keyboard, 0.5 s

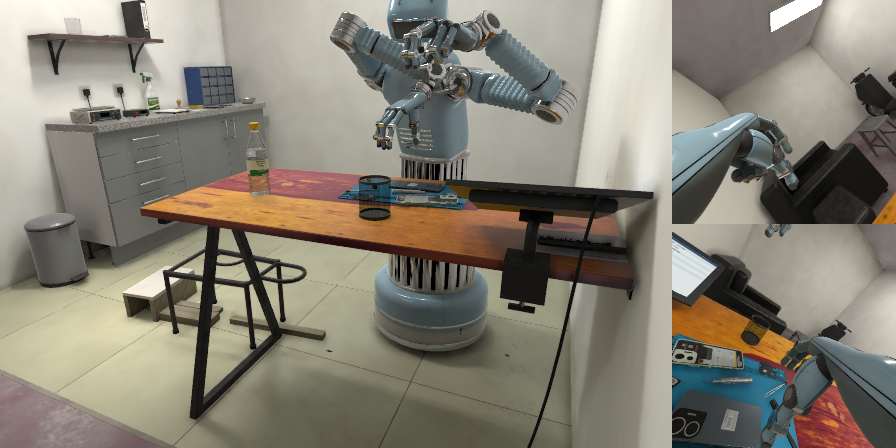R 186 207 1295, 1 100 -5, -74 -3 -67, 108, tips 16 23 127, 25 155 127, 7 156 127, -12 156 123, -28 155 103. L 179 4 995, -35 87 -36, 61 50 62, 40, tips 16 -61 127, 26 -117 127, 7 -118 127, -9 -63 72, -20 -61 62. Camera 1067, -1 33 94, 100 3 0

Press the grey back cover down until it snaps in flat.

R> a5 r2 w1 L> x1
